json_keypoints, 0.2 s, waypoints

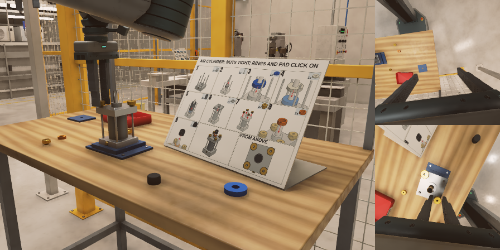R 454 -198 987, 0 0 -100, -98 -21 0, 30. L 563 383 1297, 0 0 -100, 0 100 0, 128. Base. Camera -100 -953 1140, 76 60 -24, 62 -79 -1
{"right": {"points": [454.2, -197.9, 1106.5, 478.4, -192.7, 986.5, 429.7, -203.2, 986.6]}, "left": {"points": [563.6, 383.0, 1416.9, 563.3, 456.9, 1296.8, 563.4, 308.9, 1297.0]}, "base": [0.0, 0.0, 0.000]}

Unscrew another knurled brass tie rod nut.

{"right": {"points": [454.1, -198.3, 1106.3, 478.3, -193.6, 986.2, 429.4, -203.4, 986.3]}, "left": {"points": [563.6, 382.9, 1416.8, 563.4, 456.8, 1296.7, 563.6, 308.8, 1296.9]}, "base": [0.1, 0.1, 0.000]}
